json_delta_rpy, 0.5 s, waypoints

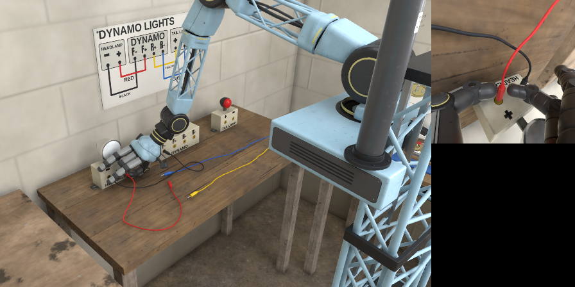R 717 361 884, 23 64 -73, -27 76 59, 14, tips 0 -21 156, 30 94 177, 0 16 159, -30 95 176. Base. Camera -369 865 1692, 66 -56 -50, -64 -77 3

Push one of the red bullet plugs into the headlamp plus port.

{"arm": {"position": {"x": 0.4, "y": -2.0, "z": -0.5}, "rotation": {"roll": 0.5, "pitch": -1.4, "yaw": -0.7}, "thumb": {"thumb_x": 0.0, "thumb_y": 1.0, "thumb_z": 0.9}, "index": {"index_x": 0.0, "index_y": 29.9, "index_z": -19.8}, "middle": {"middle_x": 0.0, "middle_y": 1.2, "middle_z": 1.0}, "ring": {"ring_x": 0.0, "ring_y": 29.9, "ring_z": -18.8}}, "base": {"forward": -0.1, "left": 0.0, "turn_left": 0.0}}
